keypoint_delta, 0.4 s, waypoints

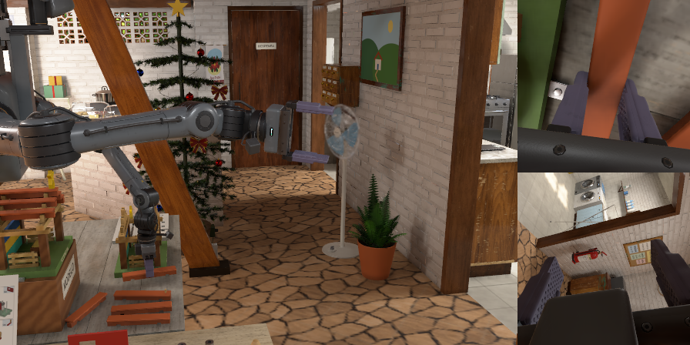R 134 194 1062, 96 10 -25, 7 -99 -13, 94. L -426 850 1826, 0 100 0, 31 0 -95, 33. Base. Camera 1692, 0 25 97, 100 1 0

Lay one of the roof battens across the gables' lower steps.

R500500501 L485341535492500508505500491 B500500500
